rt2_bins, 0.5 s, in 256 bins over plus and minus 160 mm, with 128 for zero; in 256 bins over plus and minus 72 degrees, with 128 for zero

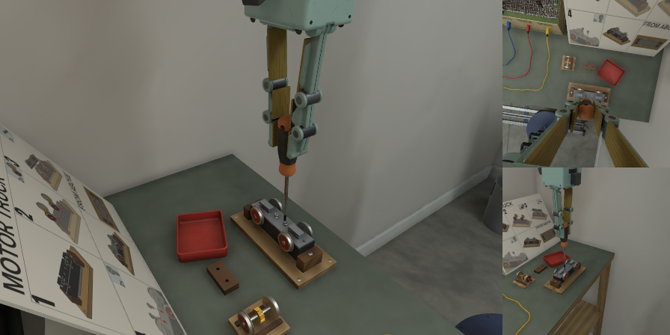R 663 -418 236, -1 0 -100, 1 -100 0, 32. Camera 976 -64 477, -48 -69 -54, -82 57 0

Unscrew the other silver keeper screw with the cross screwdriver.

0 128 127 128 128 128 98 223
